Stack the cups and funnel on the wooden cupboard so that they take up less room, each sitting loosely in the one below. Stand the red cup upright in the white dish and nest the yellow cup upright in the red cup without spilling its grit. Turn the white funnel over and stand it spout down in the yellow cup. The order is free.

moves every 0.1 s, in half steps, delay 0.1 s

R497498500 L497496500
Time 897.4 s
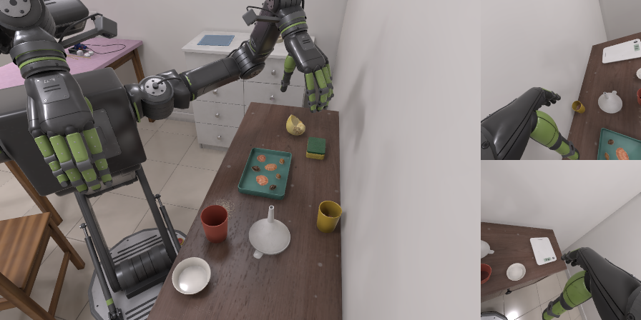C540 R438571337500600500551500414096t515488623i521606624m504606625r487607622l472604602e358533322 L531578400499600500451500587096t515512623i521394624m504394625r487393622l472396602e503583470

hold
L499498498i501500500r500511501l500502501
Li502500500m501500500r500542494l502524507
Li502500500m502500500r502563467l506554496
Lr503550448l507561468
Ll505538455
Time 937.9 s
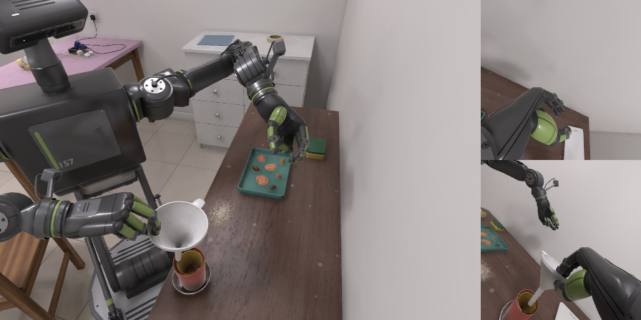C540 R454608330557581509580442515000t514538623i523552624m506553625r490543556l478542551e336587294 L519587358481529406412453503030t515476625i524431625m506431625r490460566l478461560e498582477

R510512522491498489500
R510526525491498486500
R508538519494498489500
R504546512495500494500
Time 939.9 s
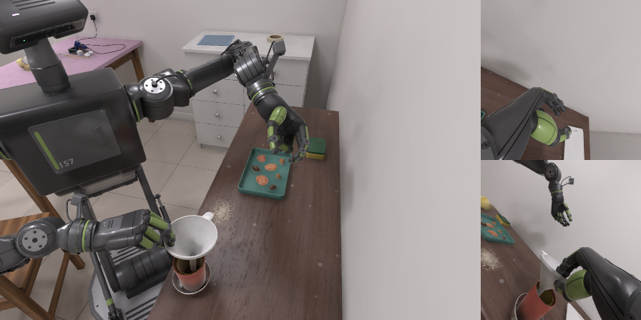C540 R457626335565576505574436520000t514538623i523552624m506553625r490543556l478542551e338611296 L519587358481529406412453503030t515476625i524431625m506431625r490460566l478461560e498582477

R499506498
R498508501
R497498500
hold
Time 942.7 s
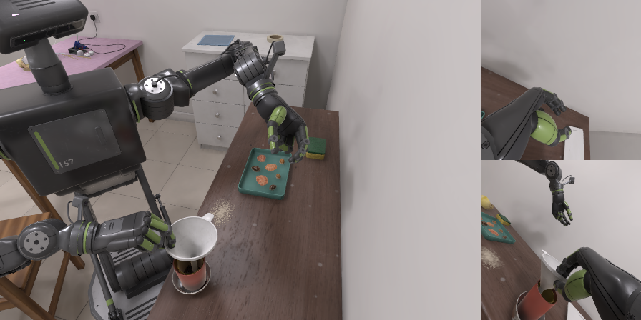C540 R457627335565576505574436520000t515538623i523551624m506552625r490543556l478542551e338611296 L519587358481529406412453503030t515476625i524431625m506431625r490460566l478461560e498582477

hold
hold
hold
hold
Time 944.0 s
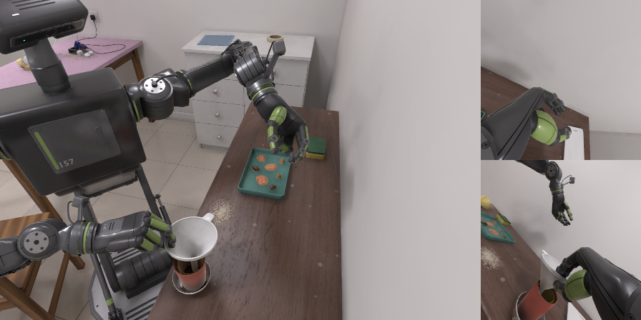C540 R457627335565576505574436520001t515537623i523552625m506553625r490543556l478542551e338611296 L519587358481529406412453503030t515476625i524431625m506431625r490460566l478461560e498582477

Rt500491500i501511500m500511500r500500503l500498504
Rt500495501i500509501r500499503l500499503
Ri500505501r500498507l501498505
R494494499l500500503
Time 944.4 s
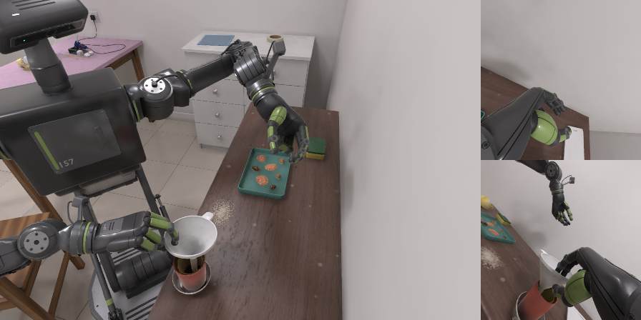C540 R457627335565576505574436520020t515529624i524563625m506564625r490542559l478540554e338611296 L519587358481529406412453503030t515476625i524431625m506431625r490460566l478461560e498582477

R484480500r500500504l500500503
R473468499r500500502l501500502
R467462498m500500501r500500502
R466458497t500491500i500509500m500508501
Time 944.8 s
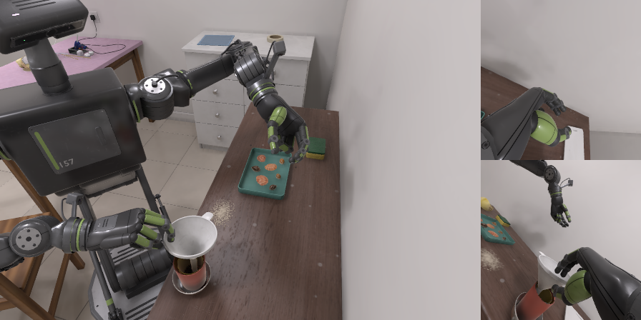C540 R453623335565576505574436520021t515529624i524565625m506565625r490541565l478540558e334607295 L519587358481529406412453503030t515476625i524431625m506431625r490460566l478461560e498582477

R465446498m500509500l500500501
R460438499l500499501
R456430497
R458432496i500501500
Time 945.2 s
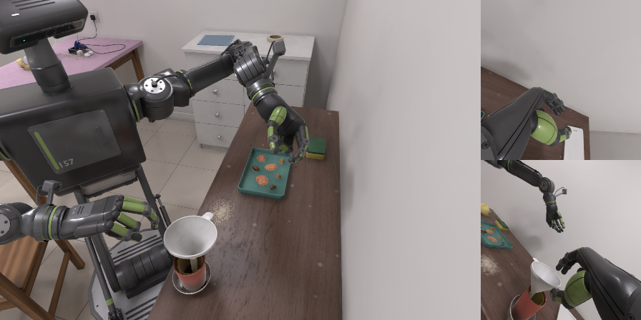C540 R447613334565576504574436520038t515520624i524573625m506573625r490541566l478539559e328599295 L518587358481529406412453503030t515476625i524431625m506431625r490460566l478461560e498582477

R467448498
R479468499502500499500
R489482499
hold
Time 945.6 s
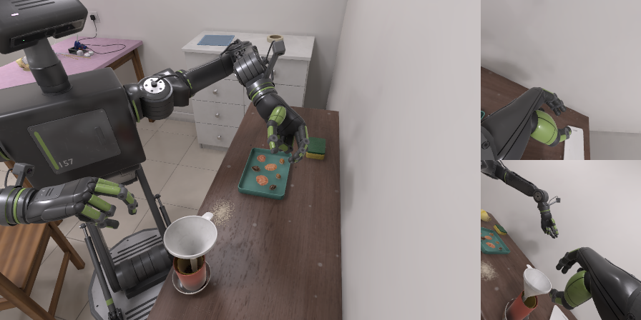C540 R439601334565576505574436520039t515520624i524574625m506574625r490540566l478539559e320588296 L518587358481529406412453503030t515476625i524431625m506431625r490460566l478461560e498582477

hold
hold
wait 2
R497500497
hold
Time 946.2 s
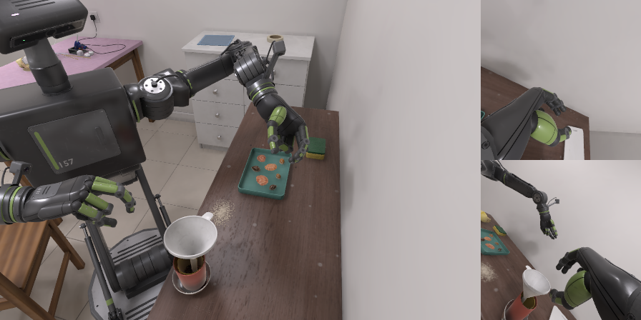C540 R439601334565576505574436520039t515520624i524574625m506574625r490540566l478539559e320588296 L519587358481529406412453503030t515476625i524431625m506431625r490460566l478461560e498582477

hold
hold
hold
hold
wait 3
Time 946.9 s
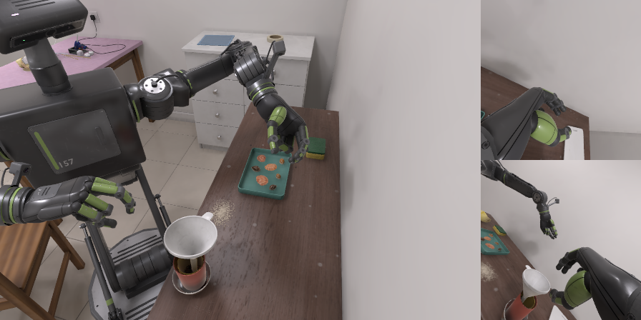C540 R439601334565576505574436520039t515520624i524574625m506574625r490540566l478539559e320588297 L518587358481529406412453503030t515476625i524431625m506431625r490460566l478461560e498582477

hold
hold
hold
hold
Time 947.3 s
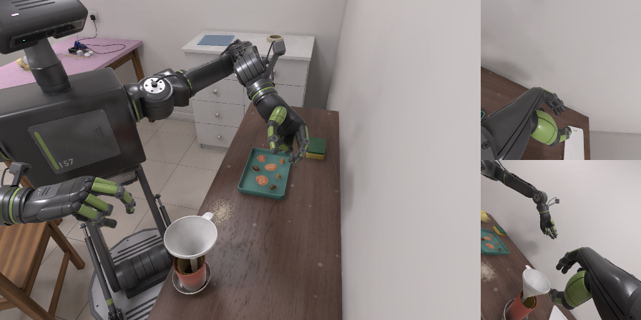C540 R439601334565576505574436520039t515520624i524574625m506574625r490540566l478539559e320588297 L518587358481529406412453503030t515476625i524431625m506431625r490460566l478461560e498582477

hold
hold
hold
hold
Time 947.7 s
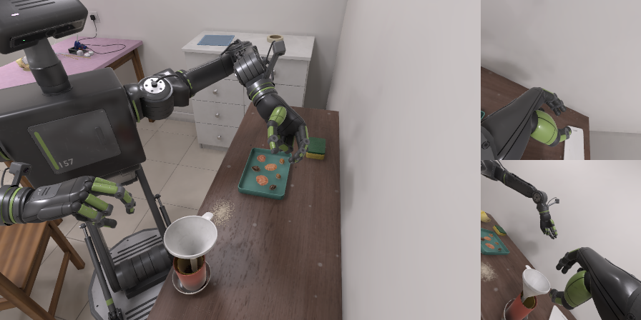C540 R439601334565576505574436520039t515520624i524574625m506574625r490540566l478539559e320588297 L518587358481529406412453503030t515476625i524431625m506431625r490460566l478461560e498582477

done
